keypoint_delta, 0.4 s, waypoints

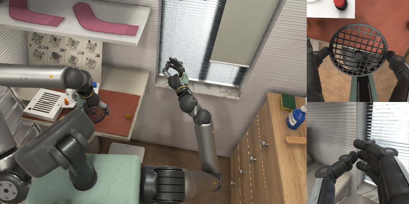R 97 714 817, -28 -10 95, 96 -7 28, 0, tips 0 -8 144, 23 2 146, 0 6 147, -23 2 146. L -248 828 614, -1 99 13, 100 1 -3, 98, tips 0 59 145, 23 -86 142, 0 -57 147, -23 -80 144. Base. Camera 944, 2 77 63, 100 -2 0

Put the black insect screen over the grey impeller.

R500499501499502499499502499t500502499i500500500m500496499r500500500 L459470550487500495517500505t500488501i500497498m500519500r500500500 B500500500
